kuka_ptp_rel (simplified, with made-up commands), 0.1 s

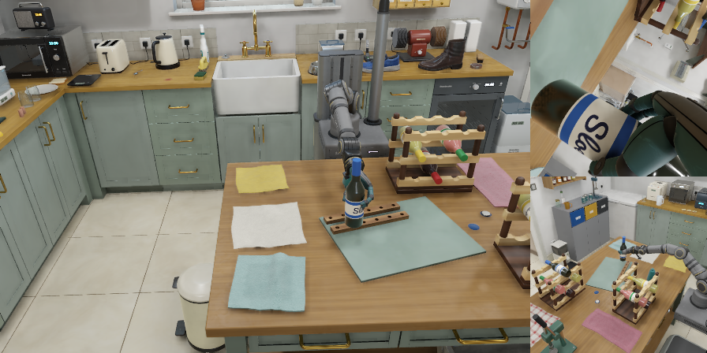R joints 24 57 29 60 -32 -2 -69, 780 -90 148, 74 -54 -41, 59 81 -1, 48, tips 15 10 104, 20 72 105, 5 70 105. Torso joints 579. Base. Camera 1898 -340 908, -86 -2 -51, 0 100 -4

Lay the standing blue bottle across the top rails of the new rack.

PTP_REL {A1 5.00, A2 -2.27, A3 6.76, A4 3.63, A5 0.91, A6 4.69, A7 -1.61}
GRIP(33.3)
